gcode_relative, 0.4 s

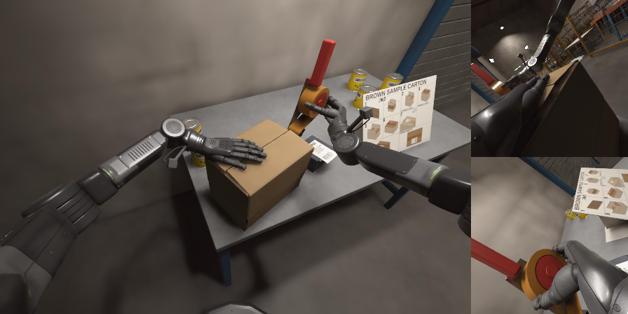R 731 -217 300, 73 68 9, 68 -71 -17, 96, tips 15 -10 123, 20 108 123, 4 105 126, -12 101 122, -27 97 106. L 502 45 181, -1 -48 -88, 2 88 -48, 29, tips 55 -104 74, 26 -143 97, 4 -153 102, -17 -145 98, -40 -122 85. Base. Head 5 47. Camera 74 6 706, 68 6 -73, 9 -100 0

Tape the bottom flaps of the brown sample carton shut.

T1 G91 G1 X-2.1 Y1.8 Z-11.9 A0.2 B0.5 C0.1 S87.3
T2 G91 G1 X-0.4 Y1.9 Z-7.7 A1.6 B0.2 C0.0 S30.4
T2 M100 (thumb) 0.3 1.1 0.2
T2 M100 (ring) -1.1 0.0 -0.2
